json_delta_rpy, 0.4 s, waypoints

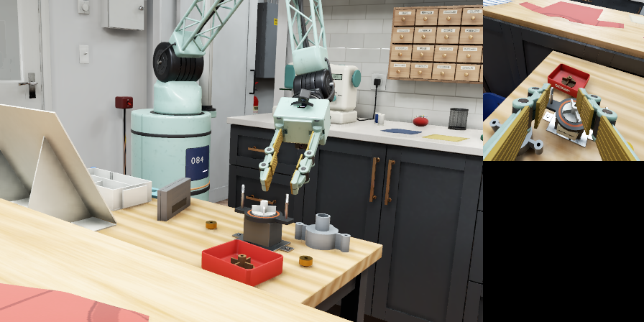R 769 -462 957, 26 -81 -53, -96 -30 -1, 50. Camera 1314 -1351 1196, -58 79 -19, 80 60 4

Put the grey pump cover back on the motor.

{"arm": {"position": {"x": 64.1, "y": 51.4, "z": -18.1}, "rotation": {"roll": -0.2, "pitch": 0.0, "yaw": -0.2}}}
